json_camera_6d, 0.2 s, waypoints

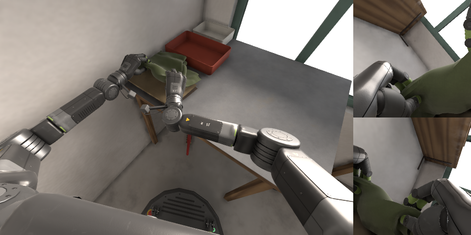R -25 -170 643, -7 -42 91, 13 -90 -41, 2, tips 21 40 124, 30 57 125, 8 56 127, -12 47 121, -28 51 109. L -138 -241 694, 44 -26 86, -32 85 43, 1, tips 19 -45 122, 22 -62 127, 5 -58 125, -13 -54 122, -28 -53 109. Base. Head 12 52. Camera 545, -1 -55 -83
{"right": {"position": [-0.025, -0.170, 0.643], "rotation": [-0.989, -0.091, -0.114, 0.131, -0.903, -0.410], "gripper": 0.002, "thumb": [0.021, 0.040, 0.124], "index": [0.030, 0.057, 0.125], "middle": [0.008, 0.056, 0.127], "ring": [-0.012, 0.047, 0.121], "little": [-0.028, 0.051, 0.109]}, "left": {"position": [-0.138, -0.241, 0.694], "rotation": [0.837, 0.464, -0.292, -0.321, 0.846, 0.425], "gripper": 0.001, "thumb": [0.019, -0.045, 0.122], "index": [0.022, -0.062, 0.127], "middle": [0.005, -0.058, 0.125], "ring": [-0.013, -0.054, 0.122], "little": [-0.028, -0.053, 0.109]}, "base": [0.000, 0.000, 0.000], "head": [0.209, 0.908]}

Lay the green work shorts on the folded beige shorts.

{"right": {"position": [-0.029, -0.161, 0.649], "rotation": [-0.993, -0.072, -0.099, 0.106, -0.908, -0.406], "gripper": 0.000, "thumb": [0.022, 0.078, 0.101], "index": [0.020, 0.037, 0.116], "middle": [0.005, 0.041, 0.119], "ring": [-0.012, 0.045, 0.119], "little": [-0.028, 0.052, 0.109]}, "left": {"position": [-0.141, -0.233, 0.700], "rotation": [0.837, 0.461, -0.296, -0.316, 0.847, 0.426], "gripper": 0.000, "thumb": [0.020, -0.076, 0.103], "index": [0.020, -0.035, 0.115], "middle": [0.005, -0.047, 0.120], "ring": [-0.012, -0.052, 0.122], "little": [-0.028, -0.053, 0.109]}, "base": [0.000, 0.000, 0.000], "head": [0.209, 0.908]}
